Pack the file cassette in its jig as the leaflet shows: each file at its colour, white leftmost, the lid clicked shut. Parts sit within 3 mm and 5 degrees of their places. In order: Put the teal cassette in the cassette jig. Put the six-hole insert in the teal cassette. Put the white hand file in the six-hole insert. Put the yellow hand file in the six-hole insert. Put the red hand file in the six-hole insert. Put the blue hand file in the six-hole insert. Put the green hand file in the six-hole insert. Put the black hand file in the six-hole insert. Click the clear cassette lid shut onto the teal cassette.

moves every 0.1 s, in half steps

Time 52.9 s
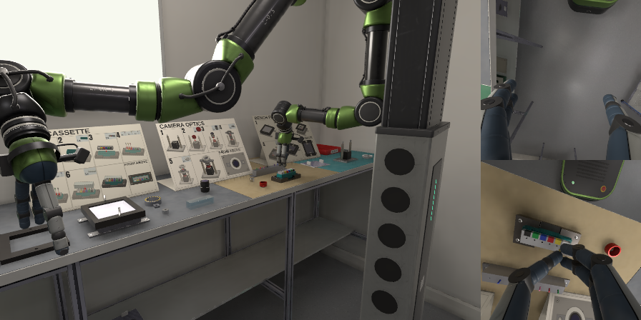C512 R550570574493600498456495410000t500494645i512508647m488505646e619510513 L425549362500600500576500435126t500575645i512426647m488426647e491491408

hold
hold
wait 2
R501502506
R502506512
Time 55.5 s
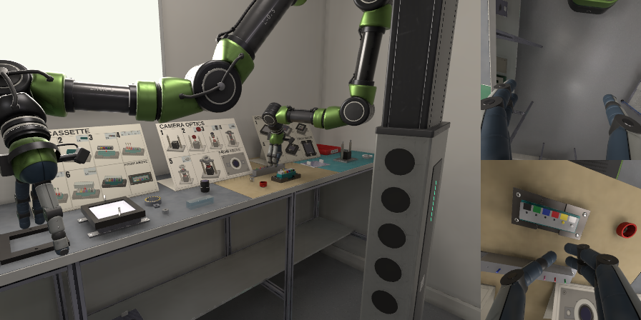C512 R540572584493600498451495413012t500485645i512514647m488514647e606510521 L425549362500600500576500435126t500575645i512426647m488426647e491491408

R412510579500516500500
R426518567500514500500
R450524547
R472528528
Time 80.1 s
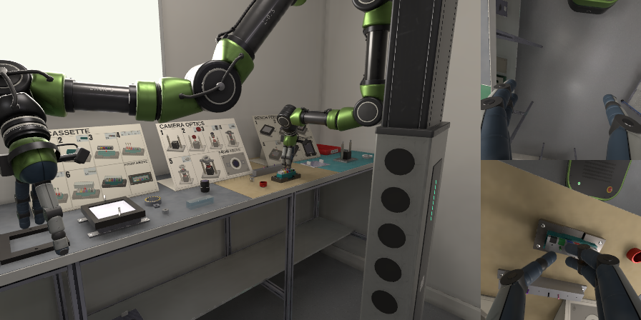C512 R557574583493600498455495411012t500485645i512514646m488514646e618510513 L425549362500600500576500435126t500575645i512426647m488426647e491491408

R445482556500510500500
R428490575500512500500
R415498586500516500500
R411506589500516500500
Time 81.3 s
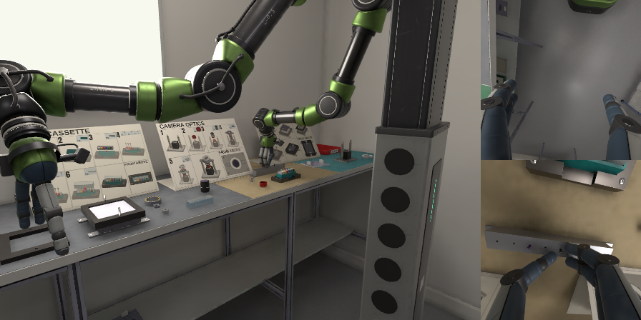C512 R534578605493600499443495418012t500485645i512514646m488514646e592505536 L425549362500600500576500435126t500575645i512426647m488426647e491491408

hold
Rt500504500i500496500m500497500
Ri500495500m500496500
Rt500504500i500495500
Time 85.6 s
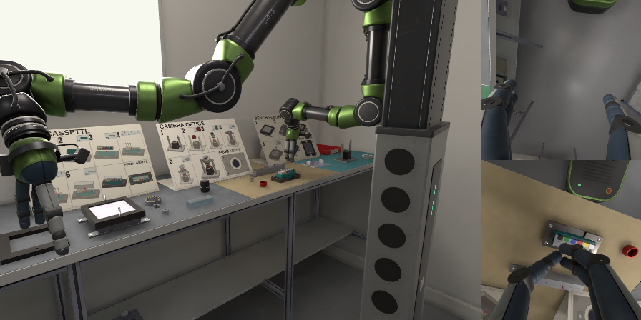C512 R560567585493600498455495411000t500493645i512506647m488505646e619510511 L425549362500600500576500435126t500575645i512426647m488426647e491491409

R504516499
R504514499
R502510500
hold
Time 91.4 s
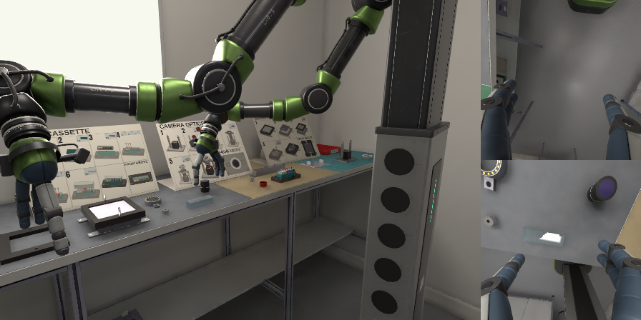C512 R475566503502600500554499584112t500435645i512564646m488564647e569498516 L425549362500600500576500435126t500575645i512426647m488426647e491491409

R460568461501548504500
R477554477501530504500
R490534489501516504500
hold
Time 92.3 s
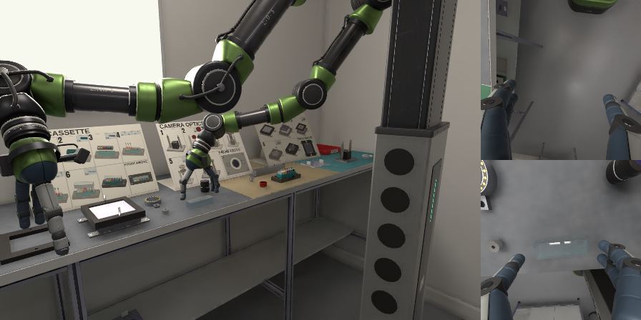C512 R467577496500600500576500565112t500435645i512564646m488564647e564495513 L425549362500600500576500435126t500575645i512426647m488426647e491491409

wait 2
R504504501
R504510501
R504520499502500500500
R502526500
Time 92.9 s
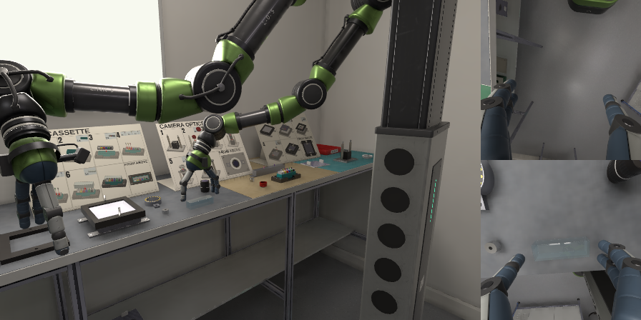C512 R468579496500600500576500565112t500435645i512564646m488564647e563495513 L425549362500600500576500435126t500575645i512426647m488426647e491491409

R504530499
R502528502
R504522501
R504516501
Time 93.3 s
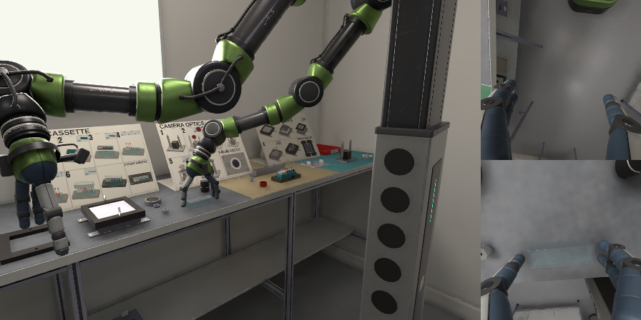C512 R468584496500600500576499565112t500435645i512564646m488564647e560493512 L425549362500600500576500435126t500575645i512426647m488426647e491491409

hold
hold
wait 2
R502498500
Rt500505500i500495500m500496500
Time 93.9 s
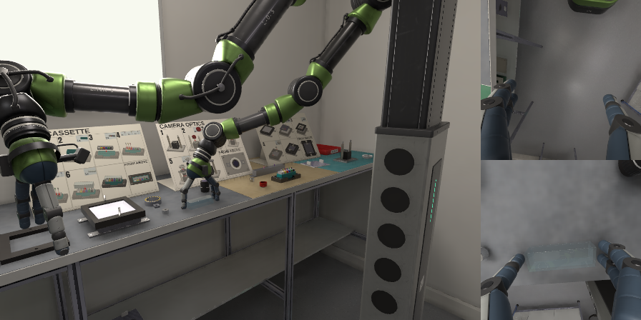C512 R468585496500600500576500565111t500435645i512564646m488564647e560493512 L425549362500600500576500435126t500575645i512426647m488426647e491491409

Rt500512500i500487500m500489500
Rt500512500i500487500m500489500
Rt500501500i500499500m500499500
Rt500504501i500497501m500498501
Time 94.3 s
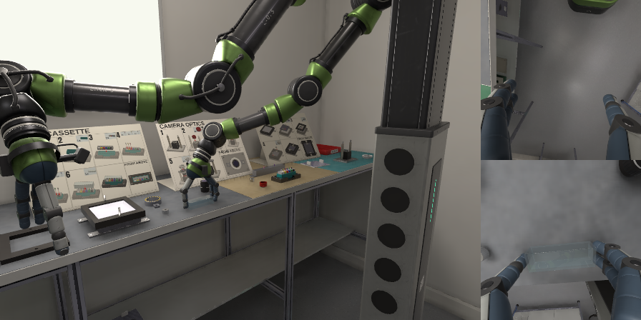C512 R468585496500600500576500565095t500443645i512555646m488556647e559492512 L425549362500600500576500435126t500575645i512426647m488426647e491491409

Rt500511501i500493501m500494501
Rt500515501i500488501m500490501
hold
Rt500514500i500487500m500489500
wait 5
R504496499
hold
hold
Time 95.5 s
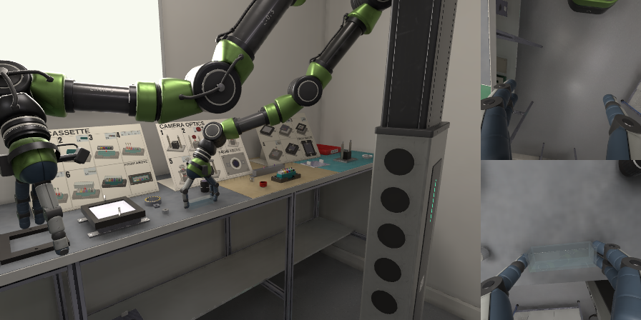C512 R468585496500600500576500565092t500446646i512555646m488555647e560493512 L425549362500600500576500435126t500575645i512426647m488426647e491491409

hold
R504488499
R504478501
R511456509
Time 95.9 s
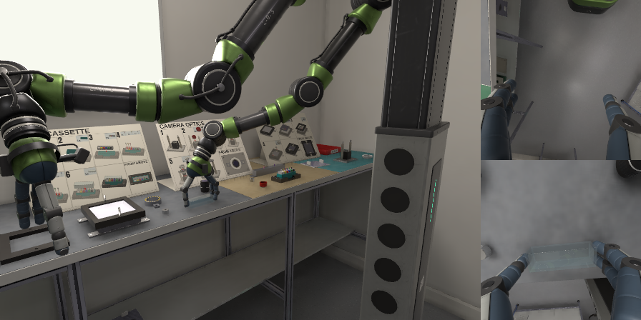C512 R468583496500600500576500565092t500446646i512555646m488555647e561493512 L425549362500600500576500435126t500575645i512426647m488426647e491491409

R523438519
R543424536
R562420554502500500500
R581434572502500502500
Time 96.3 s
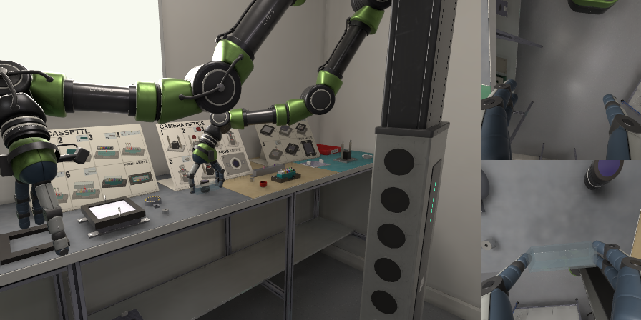C512 R473574500500600500576500566092t500446645i512555646m488555647e571500514 L425549362500600500576500435126t500575645i512426647m488426647e491491409

R594452584504500501500
R604472593
R609486598504500499500
R611494600504500499500
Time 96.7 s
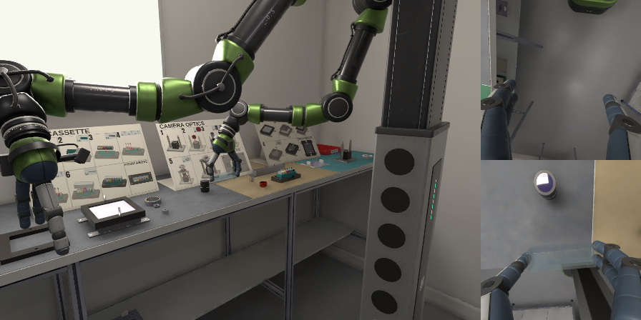C512 R490567516498600502576500565092t500446645i512555646m488555647e588507518 L425549362500600500576500435126t500575645i512426647m488426647e491491409

R611498600504500499500
R611500600504500499500
R611500600504500501500
R611500602506500501500
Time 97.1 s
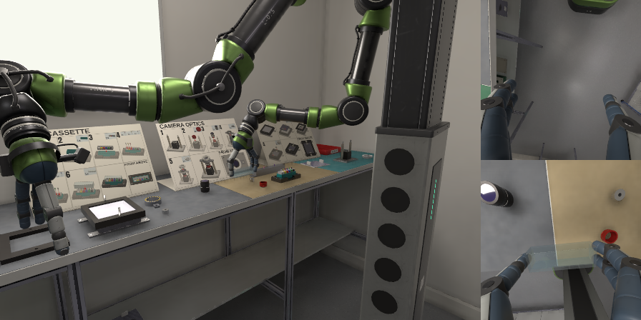C512 R507567533498600504576499565092t500446645i512555646m488555647e603510519 L425549362500600500576500435126t500575645i512426647m488426647e491491409

R611500600
R611500600
R611500600504500499500
R611500600504500499500
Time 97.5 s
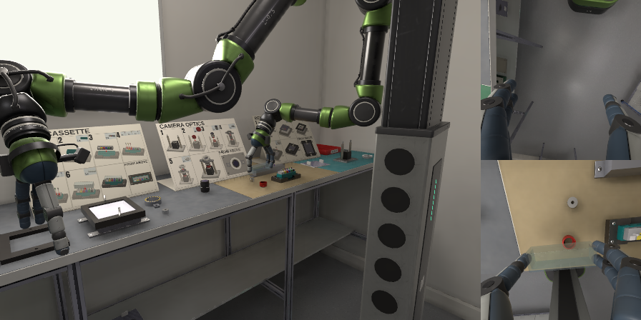C512 R522567547497600506576498565092t500446645i512555646m488555647e614510516 L425549362500600500576500435126t500575645i512426647m488426647e491491409

R609500600506500499500
R609500600506500501500
R609500600
R606502596
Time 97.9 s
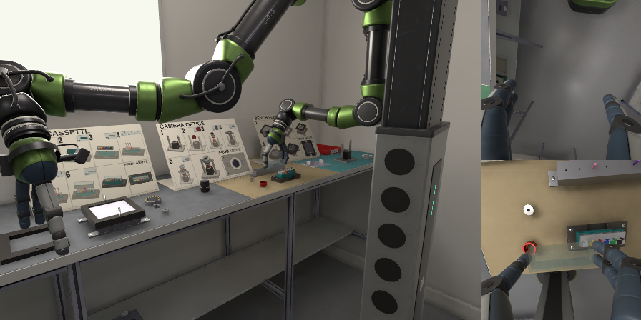C512 R542567565496600508576498565092t500446645i512555646m488555647e619510512 L425549362500600500576500435126t500575645i512426647m488426647e491491409

R599506589504500499500
R581516574
R560524554
R535526534
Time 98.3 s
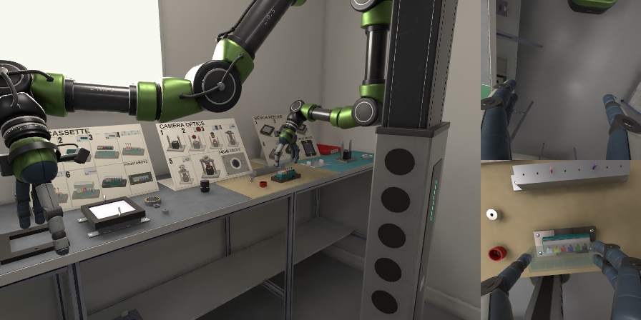C512 R553569575496599510576497565092t500446645i512555646m488555647e618510511 L425549362500600500576500435126t500575645i512426647m488426647e491491408

R518524516
R507516505502500500500
hold
R504502499502500500500
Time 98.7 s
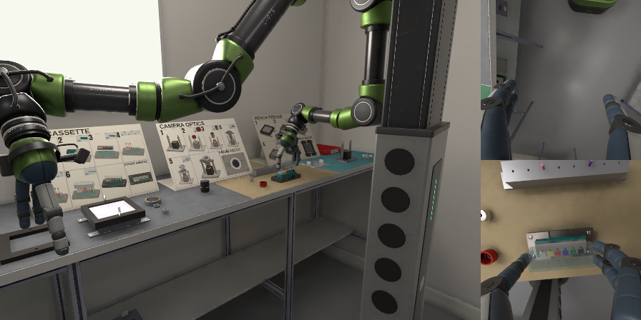C512 R555572577496599510576496565092t500446645i512555646m488555647e618510511 L425549362500600500576500435126t500575645i512426647m488426647e491491408

hold
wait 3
R502500500
R500502500
hold
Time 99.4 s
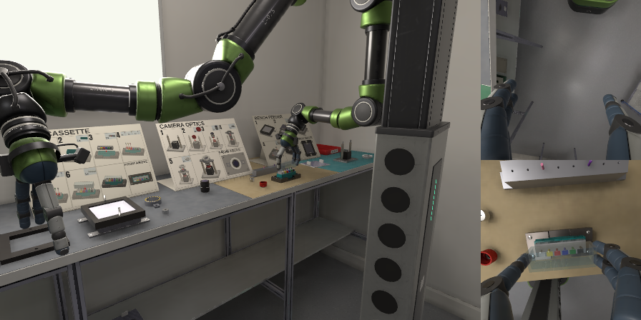C512 R555572577496599511576496565092t500446645i512555646m488555647e618510511 L425549362500600500576500435126t500575645i512426647m488426647e491491409

hold
hold
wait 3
R502504502500502502500
R502508502
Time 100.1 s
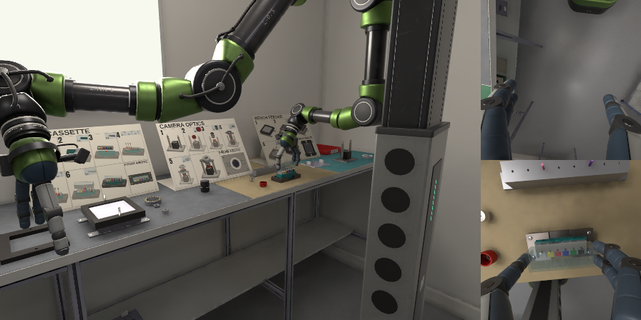C512 R555573577496599511576496565092t500446645i512555646m488555647e618510511 L425549362500600500576500435126t500575645i512426647m488426647e491491409

R502510502502504502500
R502508502
R502506502
R503504504500500500500
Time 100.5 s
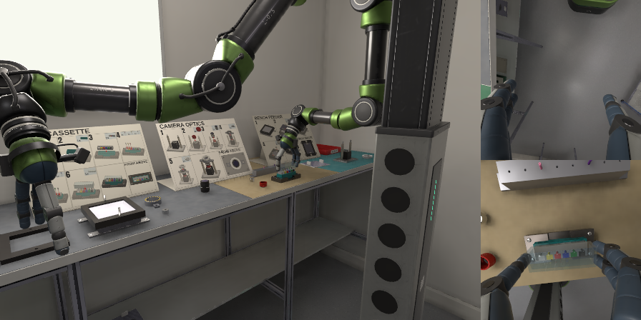C512 R555574578496599512577496564092t500446645i512555646m488555647e618510511 L425549362500600500576500435126t500575645i512426647m488426647e491491409

R503504506494500499500
R501502506490500497500
R501504506487500496500
R501504504487500496500
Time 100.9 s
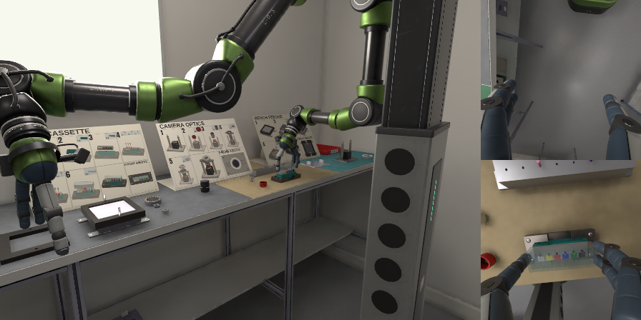C512 R554575579497600507577498564092t500446645i512555646m488555647e616510513 L425549362500600500576500435126t500575645i512426647m488426647e491491408

R502506502487500496500
R502506502490500497500
hold
hold
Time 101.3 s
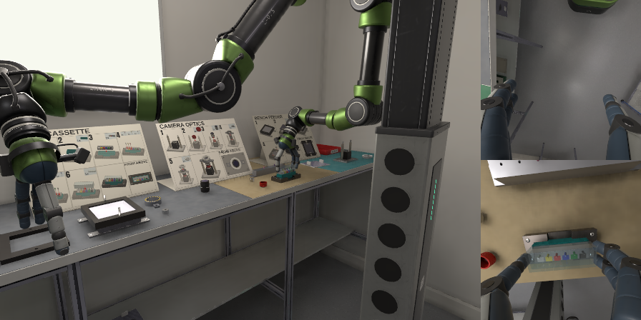C512 R554576579499600502577500564092t500446645i512555646m488555647e614510516 L425549362500600500576500435126t500575645i512426647m488426647e491491408

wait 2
R502504500
R502508500
R502514500
R502516502
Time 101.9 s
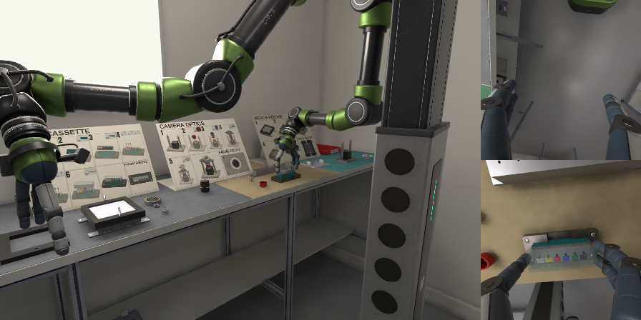C512 R554577579499600501577500564092t500446645i512555646m488555647e614510517 L425549362500600500576500435126t500575645i512426647m488426647e491491408

R502516502
R502518502
hold
hold
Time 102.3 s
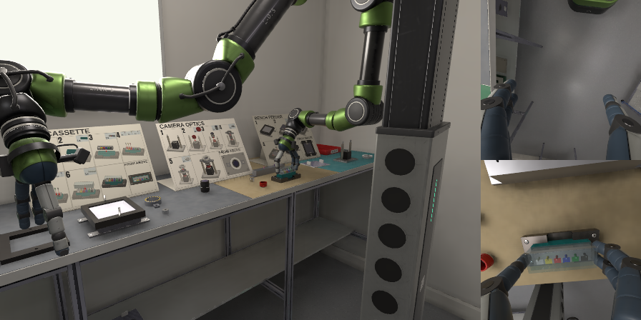C512 R554578579499600502577500564092t500446645i512555646m488555646e614510517 L425549361500600500576500435126t500575645i512426647m488426647e491491409

R504508501
R504500501
R504494501
R502490502
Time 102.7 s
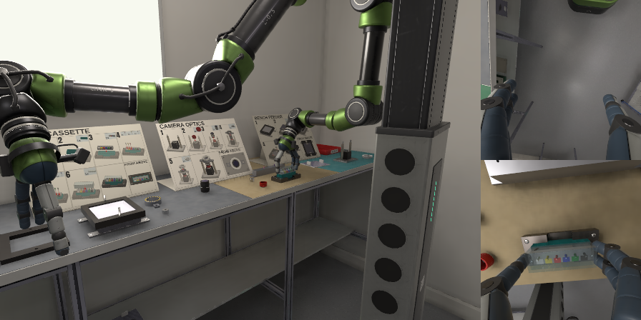C512 R554577579499600501577500564092t500446645i512554646m488555646e614510517 L425549362500600500576500435126t500575645i512426647m488426647e491491409

R502488502
hold
hold
hold
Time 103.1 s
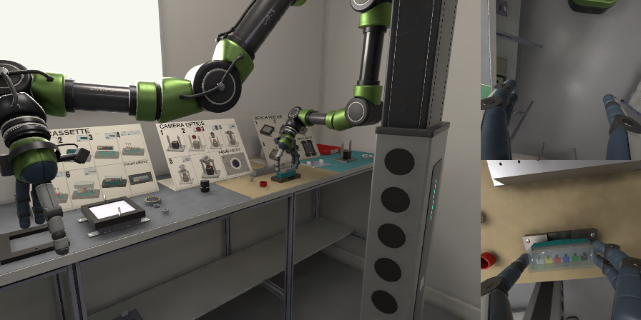C512 R554576579499600501577500564092t500446645i512554646m488555646e614510517 L425549362500600500576500435126t500575645i512426647m488426647e491491408

hold
hold
hold
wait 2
R504504499
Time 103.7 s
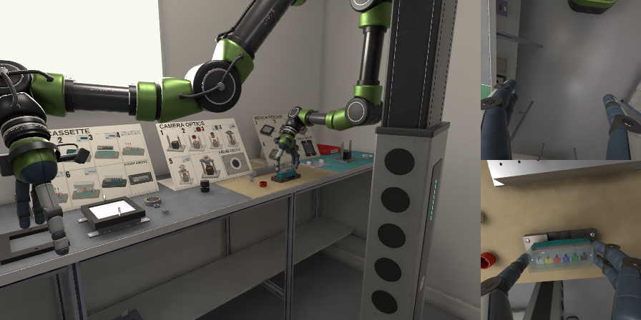C512 R554576579499600501577500564092t500446645i512554646m488555646e614510517 L425549362500600500576500435126t500575645i512426647m488426647e491491409

R504506499t500511501i500491501m500492501
R504510499t500504500i500497500m500497500
R502508502t500499500i500501500m500501500
R502506502t500498500i500502500m500502500
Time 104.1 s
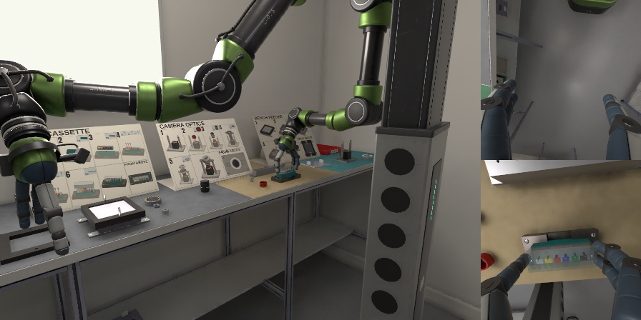C512 R554577579499600501577500564094t500444645i512555646m488556646e614510517 L425549362500600500576500435126t500575645i512426647m488426647e491491408

Rt500497500i500503500m500503500
Rt500496500i500504500m500504500
Rt500489500i500510500m500510500
Rt500491500i500508500m500507500
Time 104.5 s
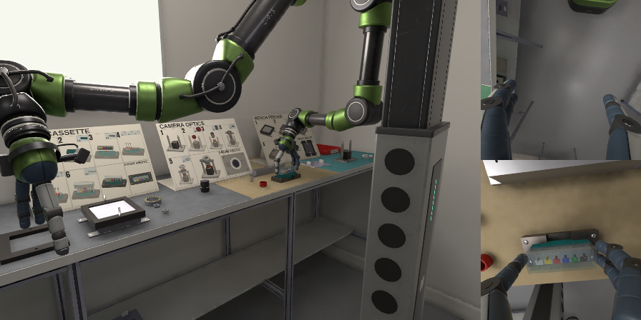C512 R554578579499600501577500564105t500438645i512561646m488561647e614510517 L425549362500600500576500435126t500575645i512426647m488426647e491491408

Rt500495500
R502498500i500501500m500501500
R504490499
R504478497
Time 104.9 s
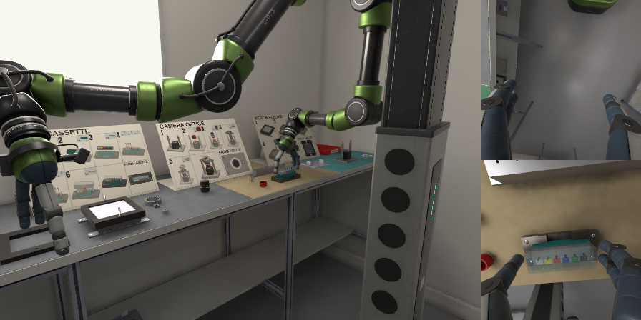C512 R554577579499600501577500564115t500433645i512565646m488565647e614510517 L425549362500600500576500435126t500575645i512426647m488426647e491491408

R507458493
R512442488
R521428477
R528426472
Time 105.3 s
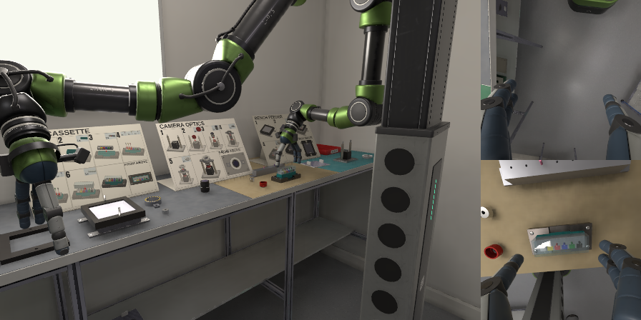C512 R556568577499600502577500564115t500433645i512565646m488565647e615510514 L425549362500600500576500435126t500575645i512426647m488426647e491491408

R526436472
R523454479
R514472488
hold
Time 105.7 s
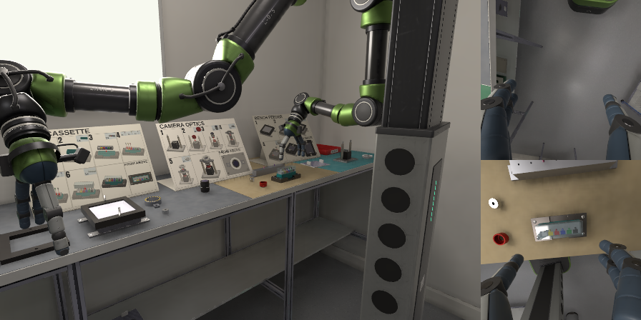C512 R559561573499600502577500564115t500433645i512565646m488565647e618510510 L425549362500600500576500435126t500575645i512426647m488426647e491491408

hold
hold
hold
hold
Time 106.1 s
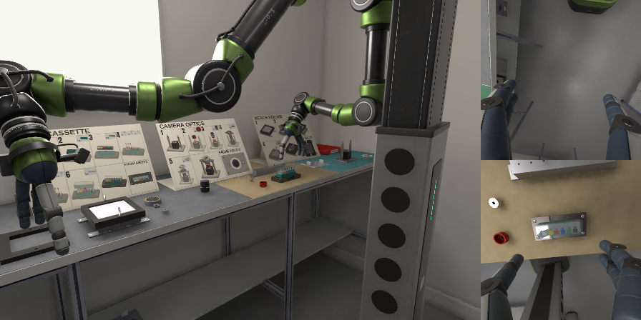C512 R559560573499600501577500564115t500433645i512565646m488565647e618510510 L425549362500600500576500435126t500575645i512426647m488426647e491491409

hold
hold
hold
hold
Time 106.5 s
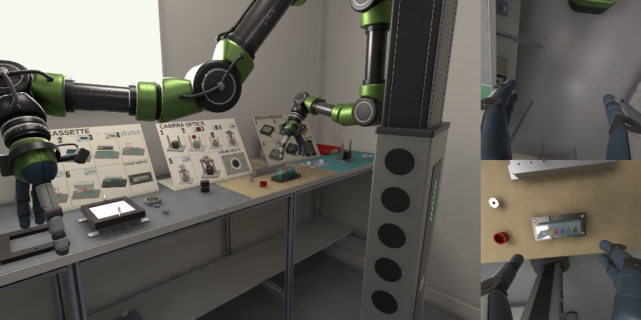C512 R559560573499600501577500564115t500433645i512565646m488565647e618510510 L425549362500600500576500435126t500575645i512426647m488426647e491491408

hold
hold
hold
hold
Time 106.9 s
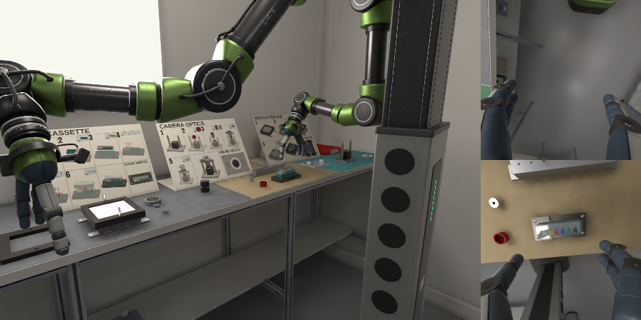C512 R559560573499600501577500564115t500433645i512565646m488565647e618510510 L425549362500600500576500435126t500575645i512426647m488426647e491491408

done
